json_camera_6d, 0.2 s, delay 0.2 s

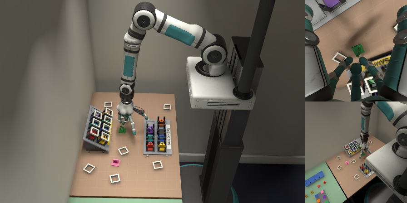R -153 111 1841, -9 76 65, -98 4 -18, 87, tips 0 -119 127, 111 -36 129, 9 13 146, 12 -17 93, -16 -5 147. Base. Camera 2219, 3 -76 -65
{"arm": {"position": [-0.153, 0.111, 1.841], "rotation": [0.159, 0.653, -0.740, -0.983, 0.039, -0.177], "gripper": 0.087, "thumb": [0.000, -0.119, 0.127], "index": [0.111, -0.036, 0.129], "middle": [0.009, 0.013, 0.146], "ring": [0.012, -0.017, 0.093], "little": [-0.016, -0.005, 0.147]}, "base": [0.000, 0.000, 0.000]}

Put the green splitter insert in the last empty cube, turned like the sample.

{"arm": {"position": [-0.176, 0.119, 1.852], "rotation": [0.003, 0.684, -0.729, -0.995, -0.069, -0.069], "gripper": 0.087, "thumb": [0.000, -0.119, 0.127], "index": [0.111, -0.036, 0.129], "middle": [0.009, 0.013, 0.146], "ring": [0.012, -0.017, 0.093], "little": [-0.016, -0.005, 0.147]}, "base": [0.000, 0.000, 0.000]}
